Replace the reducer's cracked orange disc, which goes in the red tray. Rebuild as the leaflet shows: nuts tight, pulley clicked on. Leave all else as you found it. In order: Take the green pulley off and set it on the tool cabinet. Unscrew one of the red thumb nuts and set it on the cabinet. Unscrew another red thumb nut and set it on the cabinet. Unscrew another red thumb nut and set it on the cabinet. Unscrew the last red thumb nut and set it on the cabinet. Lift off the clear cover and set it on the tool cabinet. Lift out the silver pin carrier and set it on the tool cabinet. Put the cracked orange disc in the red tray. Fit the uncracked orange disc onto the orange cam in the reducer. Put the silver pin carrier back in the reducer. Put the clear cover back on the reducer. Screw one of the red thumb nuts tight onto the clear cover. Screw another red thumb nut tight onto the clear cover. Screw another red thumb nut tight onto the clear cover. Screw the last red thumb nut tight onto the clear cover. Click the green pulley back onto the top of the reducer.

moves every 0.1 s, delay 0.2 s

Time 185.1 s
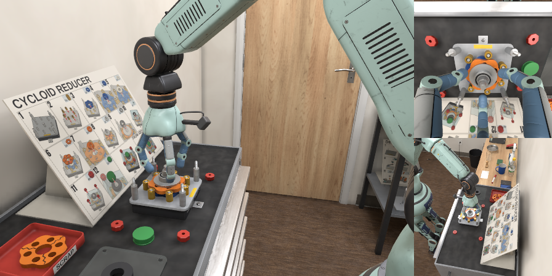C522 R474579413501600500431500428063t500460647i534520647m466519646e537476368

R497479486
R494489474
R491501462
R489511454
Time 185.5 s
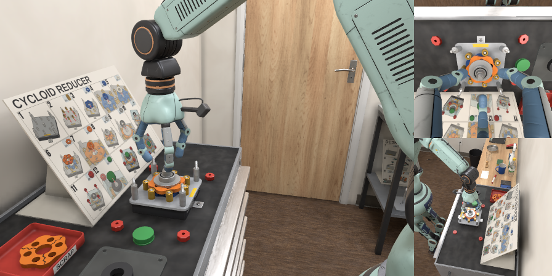C522 R473571408500600500431500428063t500460647i534520647m466519646e540473364

R489516452
R489518453
R489519453
R489519454
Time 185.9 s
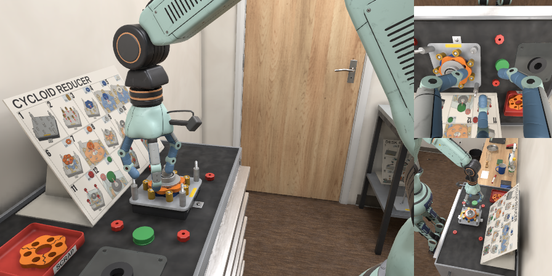C522 R469576389501600500430501428063t500460647i534520647m466519646e538473357

R489519454
R489518453
R490518455
R491515462
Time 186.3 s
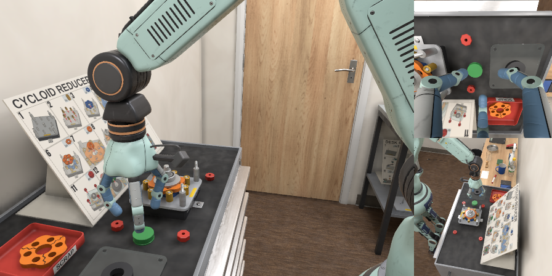C522 R463585366501600500430501428063t500460647i534520647m466519646e534474351

R493512471
R496507482
hold
hold
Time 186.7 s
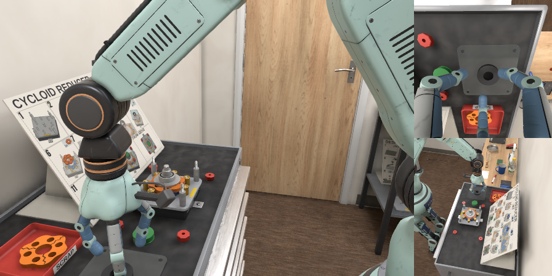C522 R460590353501600500431501428063t500460647i534520647m466519646e530476347

hold
hold
hold
R499509500501499501500
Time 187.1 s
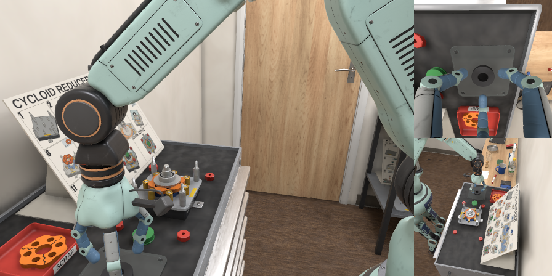C522 R460590353501600500430500428063t500460647i534520647m466519646e530476347

R498517501501498501500
R498516501
R499511500
R501506500
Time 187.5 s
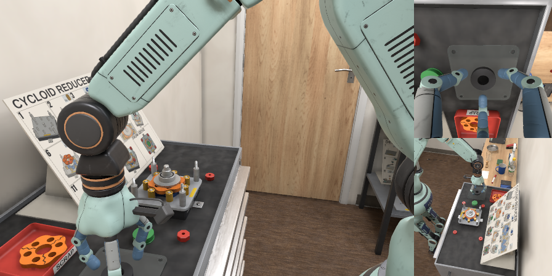C522 R459596353500600500432500427063t500460647i534520647m466519646e527478347

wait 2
R500501500
Rt500505500i496497500m504498500
hold
Rt500505500m504498500
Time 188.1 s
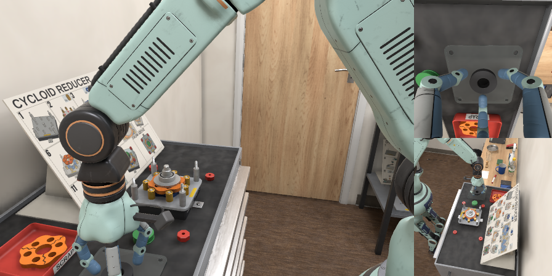C522 R459597353500600500432500427062t500461647i534520647m466519646e526479348

Rt500505500i496497500m504498500
Rt500505500i496497500m504498500
Ri496497500m504498500
Rt500505499i494497499m506497499
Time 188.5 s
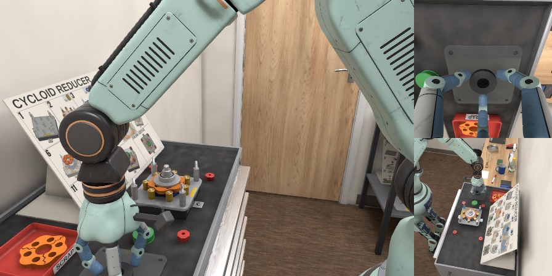C522 R459597353500600500432500427052t500467647i530518647m471517646e526479348

Rt500515495i482490493m518489493
Rt500524489i471483484m529483484
Rt500525489i470483484m530482483
Rt500522490i473485486m527484485
hold
R500498500t500521491
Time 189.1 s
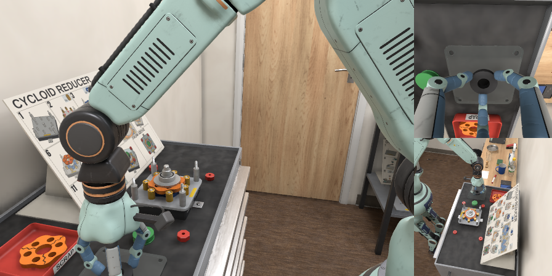C522 R459597353500600500432500427045t500471646i527516646m473515646e526479348

R500490501t500522490i472484485m528484485
R500481503
R503471514i471483485m529485484
R506464526
R509463535t500523490i471483484m530484484
